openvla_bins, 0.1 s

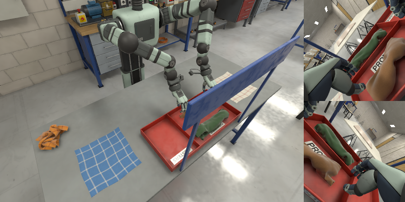R 169 36 886, 4 73 68, 54 56 -63, 33, tips 13 16 105, 18 62 105, 3 63 105, -11 63 102. L 347 -52 967, 3 73 69, -55 -56 62, 34, tips 13 -16 104, 18 -63 105, 3 -63 105, -11 -63 102. Base. Camera 770, -1 -69 -72

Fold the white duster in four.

127 128 128 128 128 128 106 128 128 128 128 128 128 128 128 128 128 128 128 127 128 128 128 128 128 108 128 128 128 128 128 128 128 128 128 128 128 128 128 130 128
